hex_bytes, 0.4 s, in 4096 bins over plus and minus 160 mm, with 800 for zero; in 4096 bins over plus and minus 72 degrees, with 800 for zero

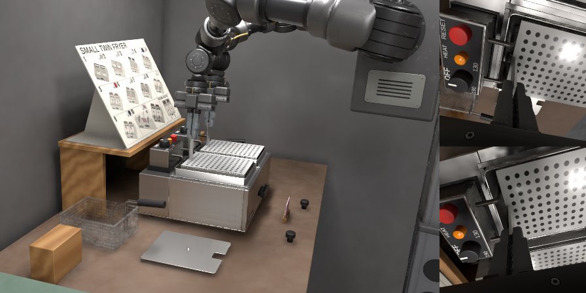R -13 363 1463, -4 98 -20, 96 -1 -26, 3. L -60 357 1292, -5 98 -21, 97 -1 -26, 3. Base. Camera 1378, 2 29 96, 100 -6 0

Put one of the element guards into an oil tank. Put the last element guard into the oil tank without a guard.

8977F7ADB800800800FFC8A67F1AE3800800800FFC800800800
